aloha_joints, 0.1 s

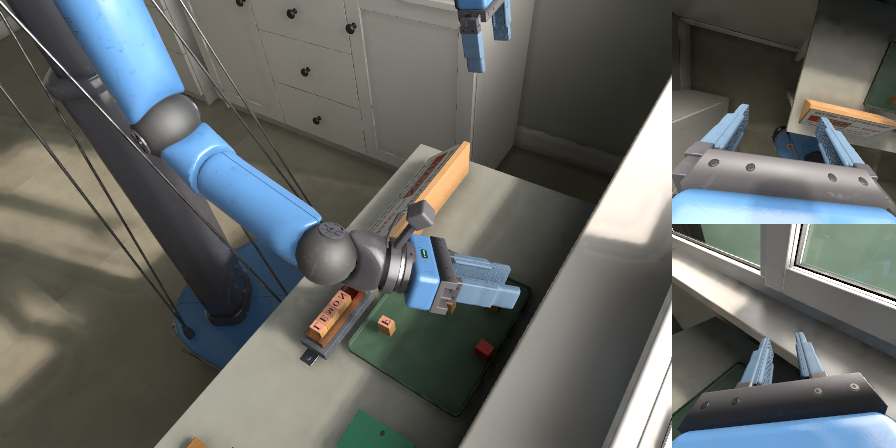R joints 43 -6 92 66 -40 87, 518 -446 181, 94 -8 -33, 3 -95 32, 34. L joints -22 27 83 2 -101 168, 582 1 230, 14 -9 -99, -57 -82 -1, 94. Torso joints 776. Base. Camera 400 -796 737, -12 64 -75, 99 1 -16
[-0.391, 0.473, 1.454, 0.031, -1.761, 2.937, 1.00, 0.751, -0.108, 1.599, 1.144, -0.696, 1.513, 0.36, 0.776, 0.000, 0.000, 0.000]

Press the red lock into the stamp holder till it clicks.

[-0.391, 0.473, 1.454, 0.031, -1.761, 2.937, 1.00, 0.783, -0.052, 1.553, 1.059, -0.846, 1.477, 0.36, 0.776, 0.000, 0.000, 0.000]
